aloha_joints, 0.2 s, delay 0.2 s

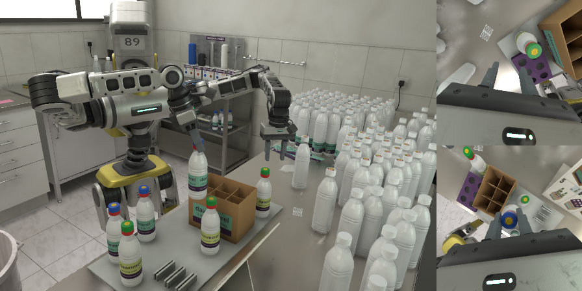R joints 120 26 -95 96 -66 74 11, 441 -3 336, 18 32 -93, 87 -50 0, 30. L joints 124 58 -122 99 -73 85 5, 444 319 218, 0 0 -100, -50 -87 0, 44. Torso joints 455. Base. Camera 1136 -494 687, -72 58 -38, 62 79 3
[2.169, 1.017, -2.138, 1.725, -1.281, 1.489, 0.088, 0.40, 2.091, 0.452, -1.655, 1.680, -1.157, 1.289, 0.188, 0.28, 0.455, 0.000, 0.000, 0.000]

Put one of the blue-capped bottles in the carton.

[2.168, 1.018, -2.138, 1.726, -1.281, 1.487, 0.088, 0.40, 2.069, 0.139, -1.659, 1.391, -1.158, 1.267, 0.208, 0.18, 0.455, 0.000, 0.000, 0.000]
